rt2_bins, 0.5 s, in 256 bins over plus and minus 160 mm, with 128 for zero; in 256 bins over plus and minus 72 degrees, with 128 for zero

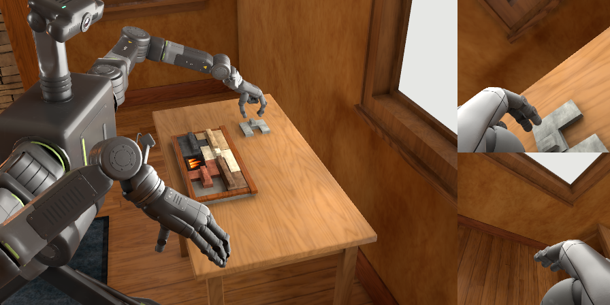R 409 -296 297, 0 -1 -100, 100 0 0, 96, tips 15 -12 123, 21 106 124, 4 106 125, -13 107 122, -28 104 102. L 402 667 56, 1 0 -100, -92 -40 -1, 40, tips 15 -19 124, 24 -74 125, 6 -74 125, -10 -41 66, -22 -39 59. Base. Camera 602 -919 910, -15 83 -54, 99 15 -4

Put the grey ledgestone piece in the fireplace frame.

0 128 128 128 128 128 128 0 128 128 128 128 128 128 128 128 128 128 128 128 128 128 128 128 128 111 127 129 128 235 129 114 125 127 138 127 128 138 127 128 128 127 128 128 128 128 128 128
